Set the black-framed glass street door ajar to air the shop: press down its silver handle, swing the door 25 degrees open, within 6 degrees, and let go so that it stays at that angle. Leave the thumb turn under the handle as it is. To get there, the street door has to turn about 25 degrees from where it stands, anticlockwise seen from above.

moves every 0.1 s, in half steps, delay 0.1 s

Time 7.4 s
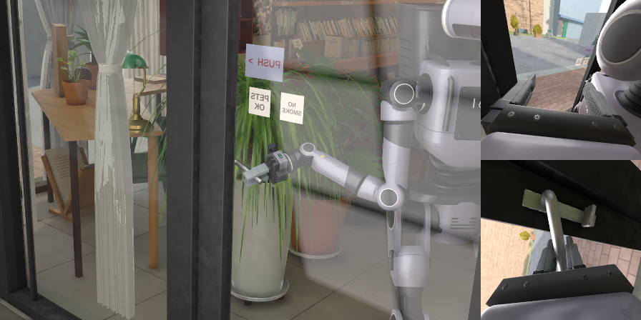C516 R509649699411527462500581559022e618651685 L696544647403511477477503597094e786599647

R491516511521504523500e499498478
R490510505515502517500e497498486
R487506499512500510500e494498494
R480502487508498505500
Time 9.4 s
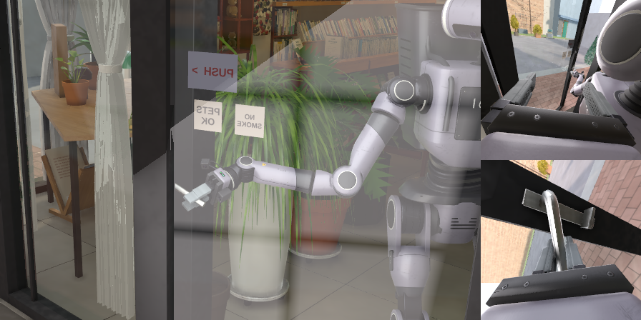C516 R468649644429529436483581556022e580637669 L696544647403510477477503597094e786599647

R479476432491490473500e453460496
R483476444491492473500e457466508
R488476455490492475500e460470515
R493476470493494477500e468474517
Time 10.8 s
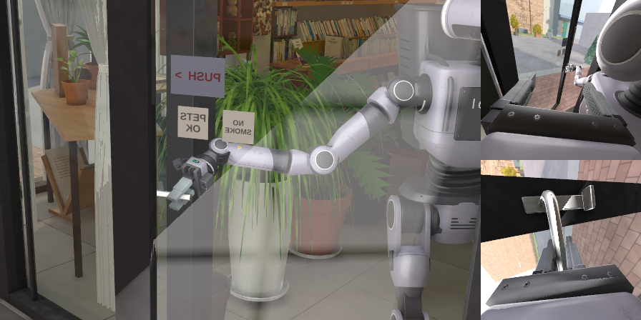C516 R462641624450544426512589545022e561622672 L696543647403511477477503597094e786599647

hold
hold
hold
R506498506500498500509
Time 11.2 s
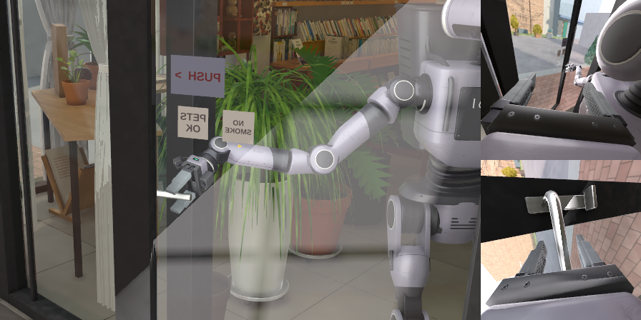C516 R462640624450544425512589544059e561622672 L696544647403511477477503597094e786599647

R512492515e507516519
R522484528500500500515e513528527
R534476543
R545468552498500499511
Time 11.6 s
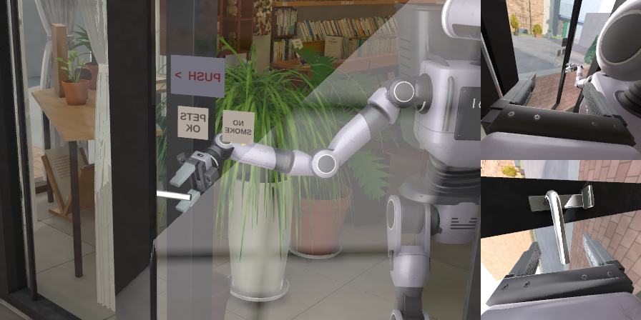C516 R466637628450544425512589544083e563625675 L696543647403511477477503597094e786599647

R555462556
R556462554
R551466546
R541474536e518516505
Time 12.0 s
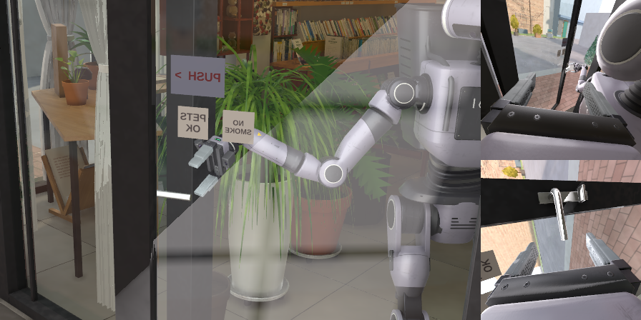C516 R477629640450543425512589544094e570633680 L696544647403511477477503597094e786599647

R530484524
R519492512
R507496504
hold
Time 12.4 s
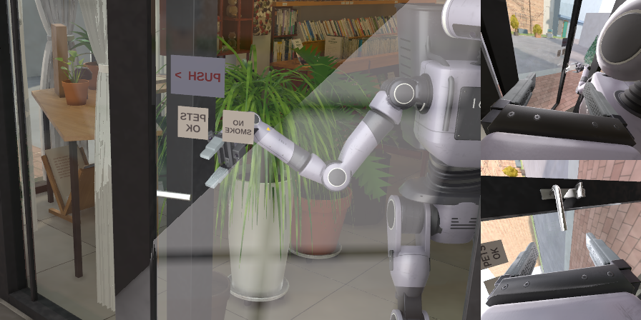C516 R483626645450543425512589544094e573636681 L696544647403511477477503597094e786599647

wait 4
R498502499
hold
hold
hold
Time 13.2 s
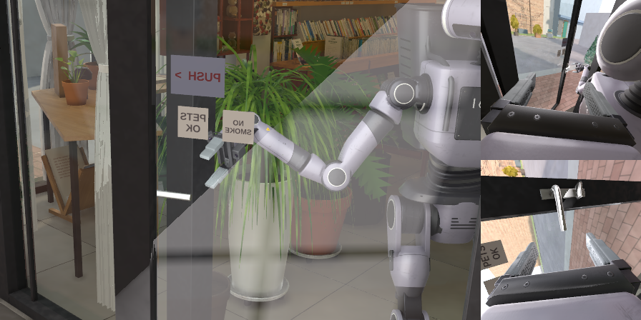C516 R483626645451543425512589544094e573636681 L696544647403511477477503597094e786599647

hold
hold
hold
hold
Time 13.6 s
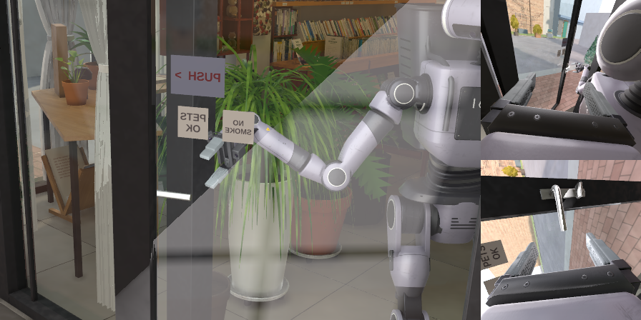C516 R483626645451543425512589544094e573636681 L696544647403511477477503597094e786599647

hold
hold
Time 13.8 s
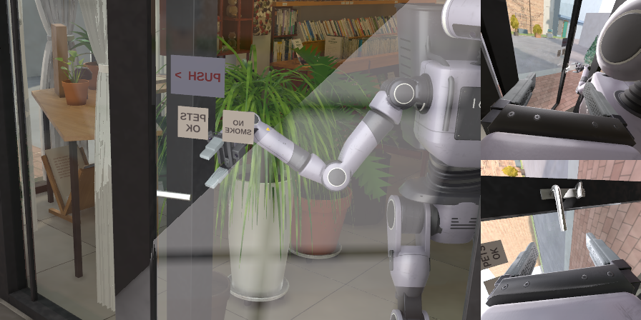C516 R483626645451543425512589544094e573636681 L696544647403511477477503597094e786599647

hold
hold
hold
hold
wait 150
done
